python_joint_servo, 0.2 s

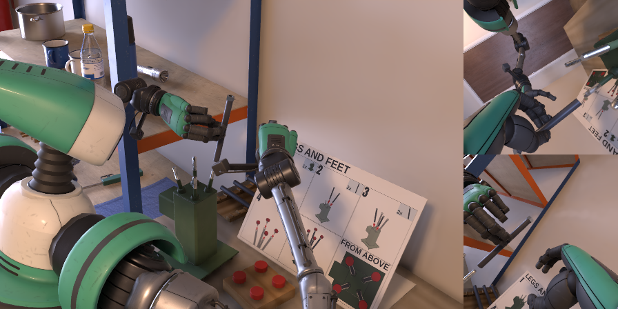R joints 71 78 -37 134 66 -29 33, 531 -124 345, 53 47 -70, 58 41 71, 44, tips 15 17 124, 24 76 125, 6 76 125, -10 40 67, -21 39 60. L joints 65 32 -23 122 90 -63 -97, 512 -7 368, 77 -61 -20, 63 77 7, 9, tips 15 -34 125, 24 -58 125, 7 -56 125, -10 -43 56, -22 -42 51. Torso joints 128. Base. Camera -284 -741 897, 66 58 -48, 66 -75 1
right.servo_j([1.238, 1.362, -0.645, 2.337, 1.158, -0.514, 0.575])
right.gripper.move(0.044)
right.move_thumb(0.015, 0.017, 0.124)
right.move_index(0.024, 0.076, 0.125)
right.move_middle(0.006, 0.076, 0.125)
right.move_ring(-0.010, 0.040, 0.067)
right.move_little(-0.021, 0.039, 0.060)
left.servo_j([1.138, 0.560, -0.402, 2.128, 1.576, -1.097, -1.694])
left.gripper.move(0.009)
left.move_thumb(0.015, -0.034, 0.125)
left.move_index(0.024, -0.058, 0.125)
left.move_middle(0.007, -0.056, 0.125)
left.move_ring(-0.010, -0.043, 0.056)
left.move_little(-0.022, -0.042, 0.051)
torso.move(0.128)
base.move(0.000, 0.000, 0.000)

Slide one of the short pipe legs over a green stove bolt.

right.move_middle(0.006, 0.077, 0.125)
right.move_ring(-0.010, 0.041, 0.066)
right.move_little(-0.021, 0.039, 0.059)
left.servo_j([1.118, 0.563, -0.401, 2.139, 1.570, -1.086, -1.707])
left.gripper.move(0.000)
left.move_thumb(0.015, -0.044, 0.122)
left.move_index(0.024, -0.055, 0.124)
left.move_middle(0.006, -0.050, 0.122)
left.move_ring(-0.011, -0.043, 0.056)
